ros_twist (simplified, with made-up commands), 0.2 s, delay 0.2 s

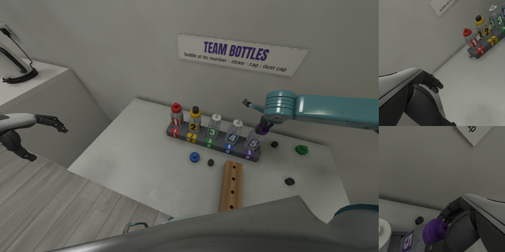R 396 -384 193, 2 0 -100, 42 -91 1, 43, tips 16 12 124, 22 71 125, 4 70 125. L 397 373 293, 0 0 -100, -90 43 0, 85, tips 15 3 124, 21 -97 125, 4 -97 125. Base. Camera 127 -13 622, 61 -11 -78, -18 -98 0

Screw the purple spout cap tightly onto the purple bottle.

right_twist: {linear: {x: -0.006, y: 0.002, z: 0.003}, angular: {x: -0.03, y: 0.01, z: -1.16}}
right_gripper: {position: 0.028}
right_thumb: {thumb_x: 0.000, thumb_y: 0.000, thumb_z: 0.000}
right_index: {index_x: 0.000, index_y: 0.000, index_z: 0.000}
right_middle: {middle_x: 0.000, middle_y: 0.000, middle_z: 0.000}
left_twist: {linear: {x: 0.000, y: 0.000, z: 0.000}, angular: {x: 0.00, y: 0.00, z: 0.00}}
left_gripper: {position: 0.085}
left_thumb: {thumb_x: 0.000, thumb_y: 0.000, thumb_z: 0.000}
left_index: {index_x: 0.000, index_y: 0.000, index_z: 0.000}
left_middle: {middle_x: 0.000, middle_y: 0.000, middle_z: 0.000}
cmd_vel: {linear: {x: 0.000, y: 0.000}, angular: {z: 0.00}}
